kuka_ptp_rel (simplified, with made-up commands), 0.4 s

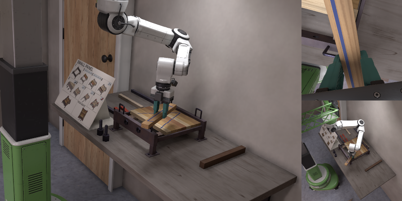R joints 6 77 110 126 -68 -82 20, 431 -277 202, 0 0 -100, 42 -91 0, 33. Torso joints 600. Base. Camera -605 -1427 842, 60 72 -35, 78 -62 8

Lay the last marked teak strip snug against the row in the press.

PTP_REL {A1 -8.55, A2 -2.57, A3 -1.06, A4 3.78, A5 1.62, A6 -4.16, A7 -21.54}
GRIP(0.0)
